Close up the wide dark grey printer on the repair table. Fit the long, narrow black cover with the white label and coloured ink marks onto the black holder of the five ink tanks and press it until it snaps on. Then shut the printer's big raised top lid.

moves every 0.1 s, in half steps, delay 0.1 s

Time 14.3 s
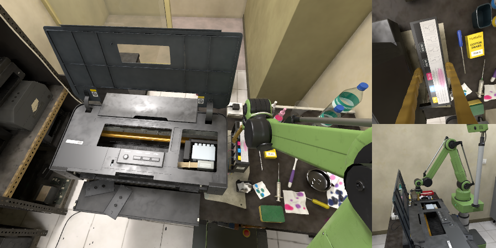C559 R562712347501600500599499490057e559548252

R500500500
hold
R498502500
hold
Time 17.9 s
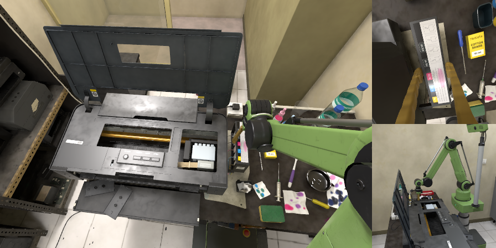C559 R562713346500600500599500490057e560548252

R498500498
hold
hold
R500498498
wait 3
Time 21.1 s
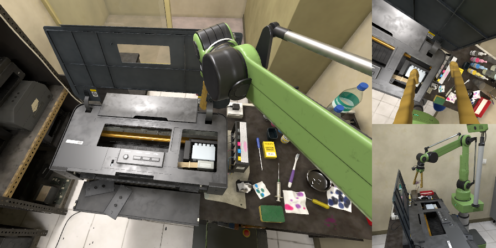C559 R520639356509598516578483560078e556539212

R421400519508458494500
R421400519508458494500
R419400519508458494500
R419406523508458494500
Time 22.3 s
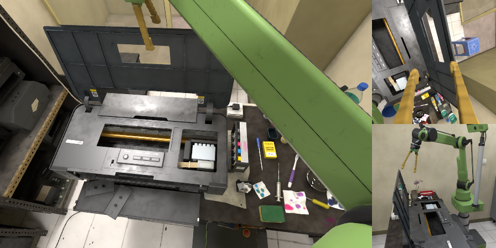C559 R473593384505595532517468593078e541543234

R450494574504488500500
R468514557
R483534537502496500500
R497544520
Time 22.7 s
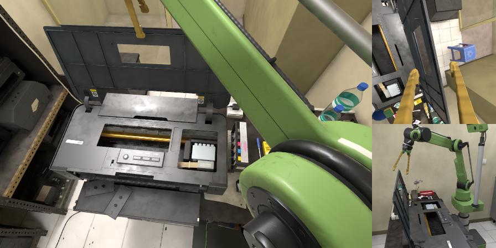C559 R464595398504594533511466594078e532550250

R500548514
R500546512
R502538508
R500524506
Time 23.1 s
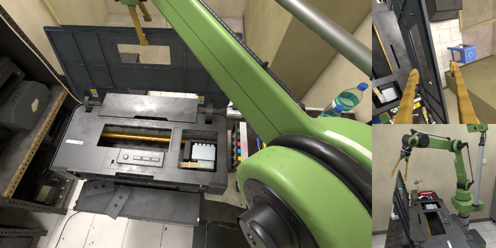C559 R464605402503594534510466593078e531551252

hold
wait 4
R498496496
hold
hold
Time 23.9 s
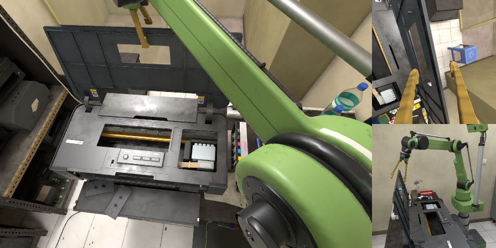C559 R464607402503594534510466593078e531552252

hold
R500498496502500500460
R500498496502500500460
R498496496500500500460
R498498498500500500460
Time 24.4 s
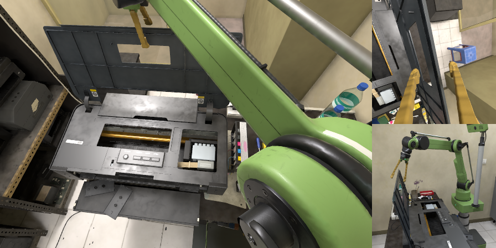C559 R464607402503594535510465593071e531551252

R500498498500500500465
hold
hold
hold
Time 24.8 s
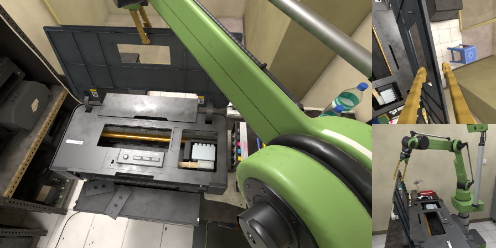C559 R464607402503594534510466593036e531551252

hold
hold
R498496490
R495494476502500500500
R495490460504500500500
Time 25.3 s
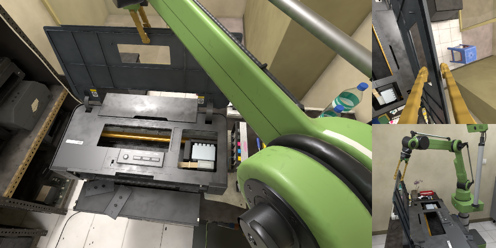C559 R464607401503594534510465593032e531551252

R494488444506500498500
R494488432508500498500
R491492420508500500500
R489496412508500500500
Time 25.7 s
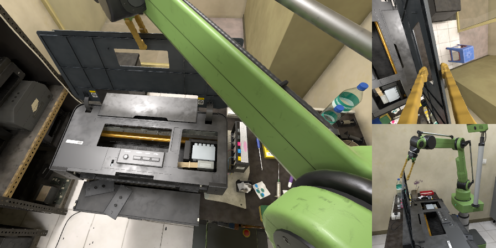C559 R463605389504592539510461591032e535547241

R487500406508500500500
R485506402508500498500
R487512400508500498500
R489518398510500498500
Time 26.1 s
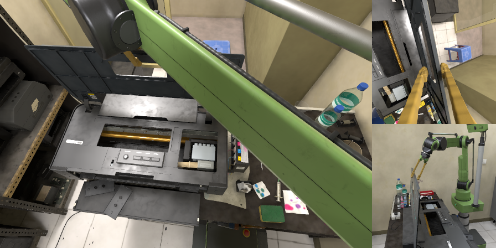C559 R460606370505589545509454588032e542541225

R491526398510500500500
R489536398508500500500
R489546402508500498500
R491552404508500498500
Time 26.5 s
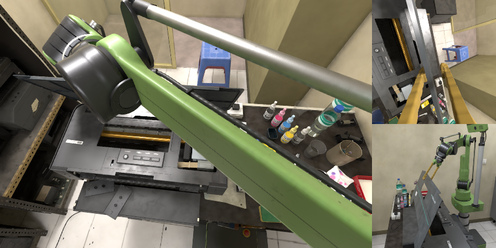C559 R458613349505585553509447584032e552539211

R491558404508500500500
R491562410508500500500
R491566416508500498500
R491568424506500498500
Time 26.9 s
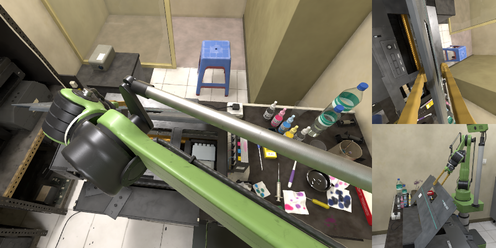C559 R456626329506580560509440580032e560539203

R492570430506500500500
R492568440506500500500
R494566448506500498500
R495558458504500498500
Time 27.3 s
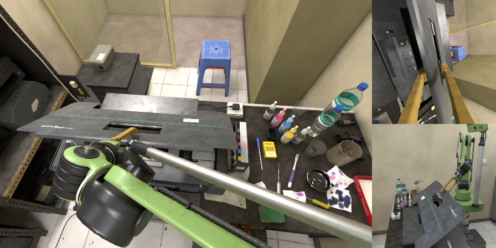C559 R455641316506576565508435575032e562539203

R495552466502500500500
R495538476
R495524484500500500500
R498512490
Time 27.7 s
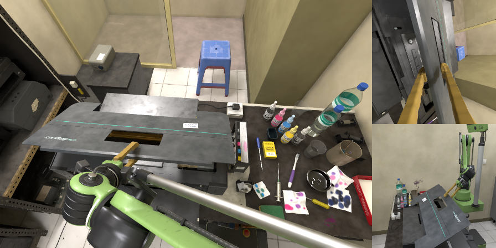C559 R454651310507574567508432573032e558539205

hold
hold
hold
R498510492502500500530
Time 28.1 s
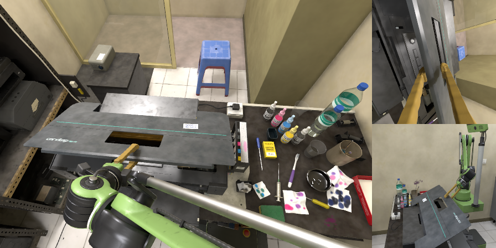C559 R454652309507574567508432573032e557539205

R500524488504500498500
R499540482506500498500
R497550478506500500500
R497560476506500500500
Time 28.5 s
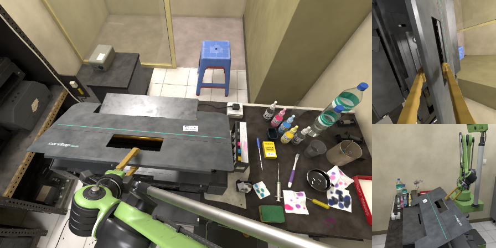C559 R454659307507571570508430571043e554539207

R497564476506500498500
R497564480504502498500
R495560482504502500500
R496554488502500500500
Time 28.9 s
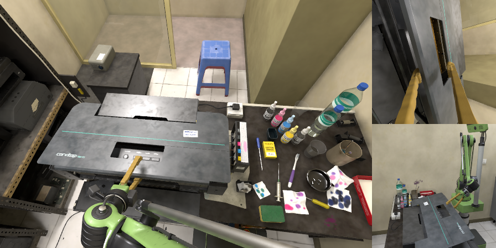C559 R453673302508567574507426567063e542540211

R498546494
R498538496
R500530498
R498522498
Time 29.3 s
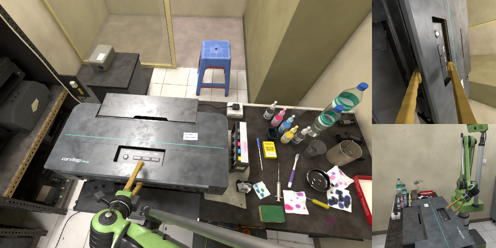C559 R453683301508566575507425566063e532542215

R498516498
R498512498
R498508498
R498506498
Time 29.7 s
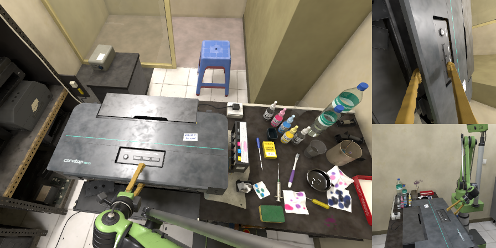C559 R453687301508566574507425566063e527543217

R500506498
R500506500
R500506500
R498508498
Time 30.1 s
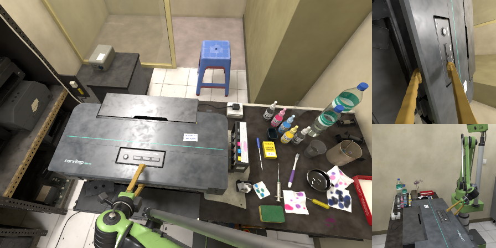C559 R453689302508567574507425566063e525544217

R498508498
R500506498
R500506498
hold
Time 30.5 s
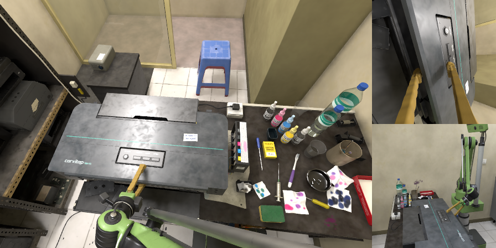C559 R453691302508567574507426566062e523545218

hold
hold
R498486486500500500534
R495474472
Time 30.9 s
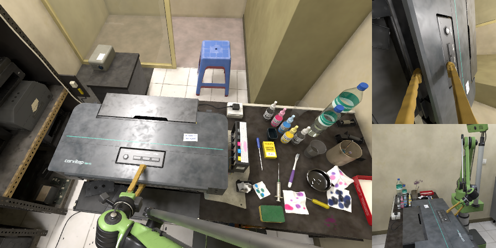C559 R453691302508567574507426566062e523545219

R497460462
R495454462496500500500
R497440464492500500500
R497430468490500500500
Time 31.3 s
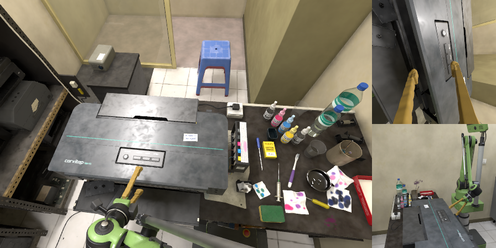C559 R452682294508568572507427568087e531542214

R497428472488500502500
R497430474488500502500
R497442478490500502500
R497456480492498500500
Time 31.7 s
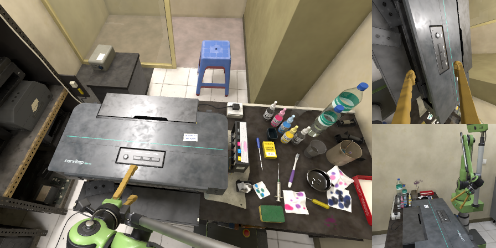C559 R452667289507575566508434574096e549539207

R498476488
hold
hold
hold
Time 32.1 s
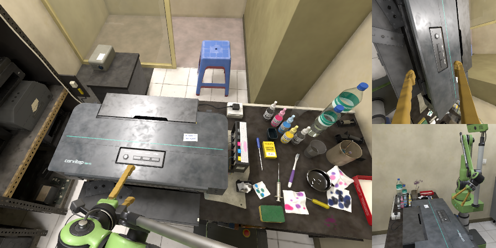C559 R451663287507577564508436576096e556539205

hold
hold
R500500498
R498502498
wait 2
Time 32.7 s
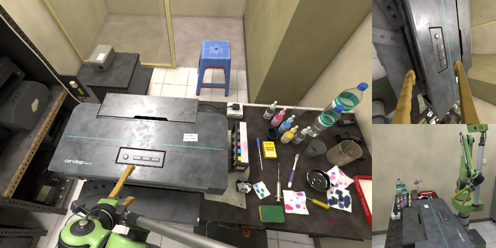C559 R451663287507576564508435576096e555539206

hold
hold
hold
hold
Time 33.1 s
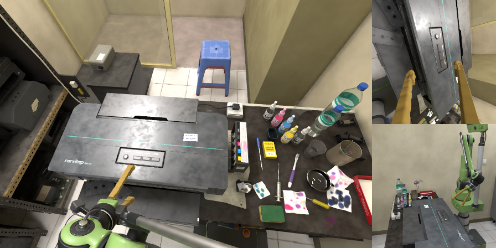C559 R451663287507576564508435576096e555539206

hold
hold
hold
hold
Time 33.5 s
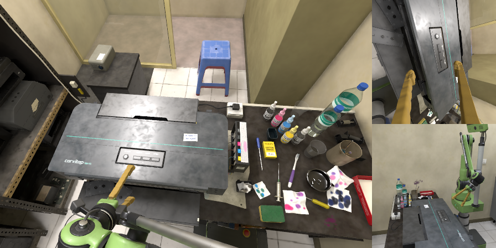C559 R451663287507576564508435576096e555539206

done
